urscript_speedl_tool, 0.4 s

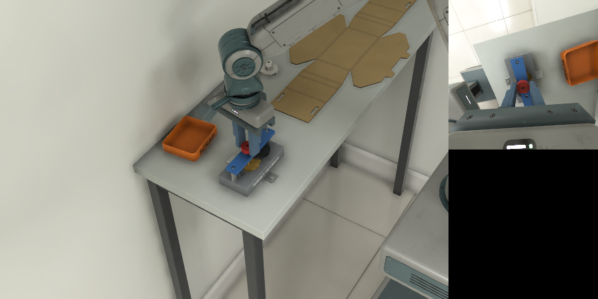R -24 880 884, 0 100 1, -71 0 71, 27. Camera 961, -6 71 70, 100 8 0

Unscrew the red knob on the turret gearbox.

speedl(in_tool([0.001, 0.001, -0.001, -0.02, 0.00, -2.23]), a=5)
rq_move(255)
